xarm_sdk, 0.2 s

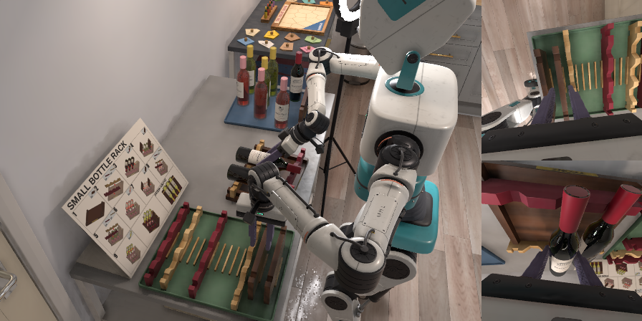R 456 12 91, 64 9 -76, 3 99 14, 57. L 339 382 129, 0 0 -100, 100 8 0, 33. Base. Camera 132 1050 1060, 28 -69 -67, -93 -36 -1
right.set_servo_cartesian([455.8, 12.1, 91.5, 169.8, 39.1, 172.0])
right.set_gripper_position(378)
left.set_servo_cartesian([339.1, 382.3, 129.4, 179.7, 0.0, 94.6])
left.set_gripper_position(216)
base.move(0.0, 0.0, 0.0)

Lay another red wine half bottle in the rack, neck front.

right.set_servo_cartesian([455.8, 12.1, 91.4, 169.6, 39.4, 171.9])
right.set_gripper_position(311)
left.set_servo_cartesian([338.8, 382.3, 129.5, 179.7, 0.0, 94.6])
